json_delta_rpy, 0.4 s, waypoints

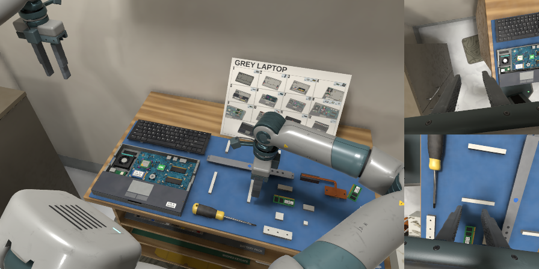R 510 -303 888, 0 0 -100, 98 -19 0, 44. L 700 335 1154, 0 0 -100, -19 -98 0, 50. Base. Camera -56 -180 1696, 69 6 -72, 8 -100 0

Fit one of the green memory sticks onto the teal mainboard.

{"right": {"position": {"x": -11.4, "y": -94.7, "z": -8.1}, "rotation": {"roll": -0.3, "pitch": 0.1, "yaw": -0.1}}, "left": {"position": {"x": -0.1, "y": -0.4, "z": 0.1}}, "base": {"forward": 0.0, "left": 0.1, "turn_left": 0.0}}
